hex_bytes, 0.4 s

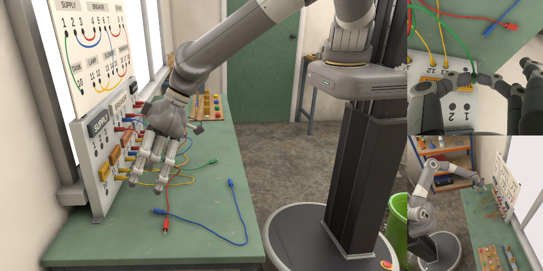R -164 344 595, -49 86 -17, 25 -5 -97, 6, tips 0 -17 158, 30 94 176, 0 12 161, -30 94 177. Camera 479, -2 41 91, 100 4 0

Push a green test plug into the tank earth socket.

7C77A2A709707E6A3EFFF800800800800800800800800800800800800
